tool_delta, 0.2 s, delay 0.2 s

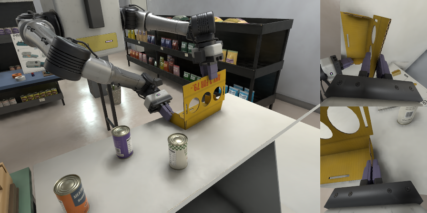R 13 384 656, 55 50 -67, -77 0 -64, 2. L 164 244 687, 15 97 -18, 62 -23 -75, 18. Base. Camera 411, -3 46 89, 100 6 0

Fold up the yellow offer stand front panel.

R499500501500500500498 L500499501501500500483
